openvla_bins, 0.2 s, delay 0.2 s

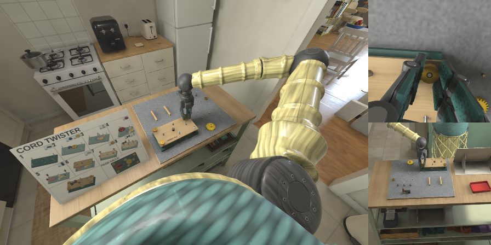R 10 -47 834, 0 65 76, 95 -23 19, 23. Base. Head -36 50. Camera 1595, 0 -65 -76

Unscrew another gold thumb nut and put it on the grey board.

128 128 128 128 78 69 0 128 128 128 128 128
